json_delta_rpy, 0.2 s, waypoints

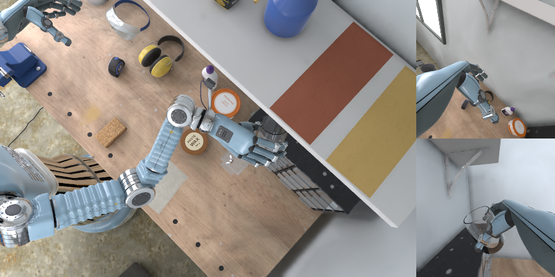R 663 -497 400, 68 -33 -65, -9 -92 38, 79, tips 16 42 129, 25 137 128, 6 138 128, -11 136 123, -27 134 106. L 499 48 518, 43 -71 -56, -65 -67 35, 108, tips 16 -23 126, 25 -155 127, 7 -155 127, -11 -156 122, -28 -156 103. Camera 424 -492 1244, 14 12 -98, 70 -72 1

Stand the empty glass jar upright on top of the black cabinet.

{"right": {"position": {"x": 20.8, "y": -0.3, "z": 3.7}, "rotation": {"roll": 5.6, "pitch": -7.2, "yaw": 0.1}, "grip": 0.59, "thumb": {"thumb_x": 0.5, "thumb_y": 22.9, "thumb_z": -0.2}, "index": {"index_x": -1.2, "index_y": -24.4, "index_z": 0.2}, "middle": {"middle_x": -0.1, "middle_y": -14.9, "middle_z": -0.4}, "ring": {"ring_x": 0.3, "ring_y": -5.4, "ring_z": 0.5}, "little": {"little_x": -0.1, "little_y": 0.0, "little_z": 0.0}}, "left": {"position": {"x": -0.4, "y": -0.2, "z": 0.5}}}
